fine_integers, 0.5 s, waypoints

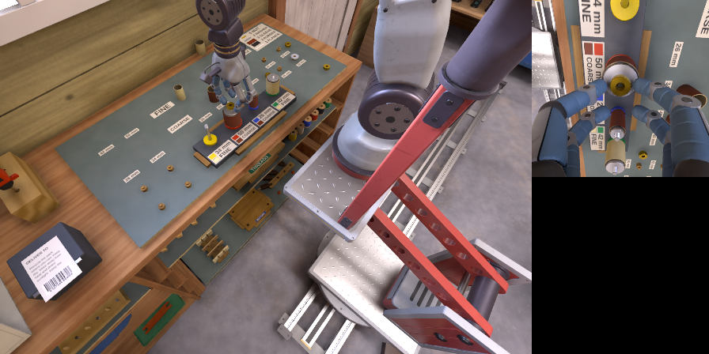R 646 116 938, 0 0 -100, 100 7 0, 29, tips 18 -22 147, 18 22 147, -18 22 146, -18 -22 146. Base. Camera 228 465 1444, 32 -38 -87, -75 -66 1
64584,11583,93759,-21370,-23005,30,2890,1849,-2250,14689,1842,2240,14674,-1842,2203,14638,-1842,-2177,14639,0,0,0

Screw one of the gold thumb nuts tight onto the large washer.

66165,12685,93740,-5932,-30836,53,2892,1849,-2222,14687,1842,2292,14675,-1842,2172,14664,-1842,-2165,14647,5,2,-5
